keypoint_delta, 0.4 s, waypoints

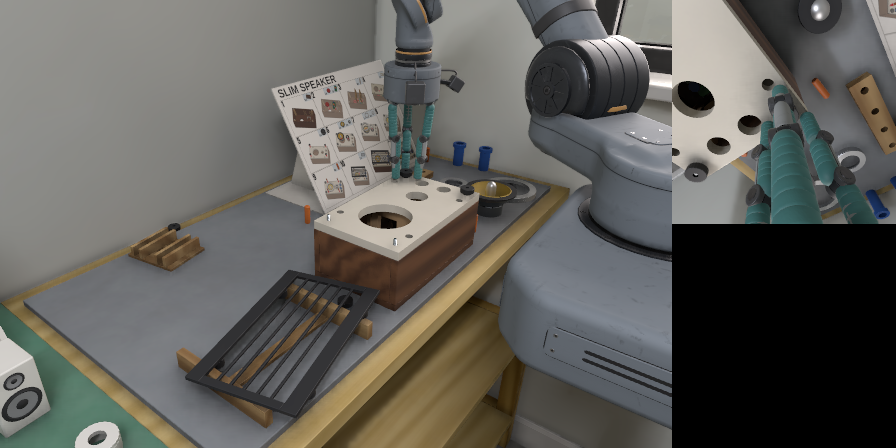R 136 390 970, 0 100 -1, -85 1 53, 33. Base. Camera 524, 0 47 89, 100 0 0

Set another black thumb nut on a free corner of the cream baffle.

R497478499496500501505500499
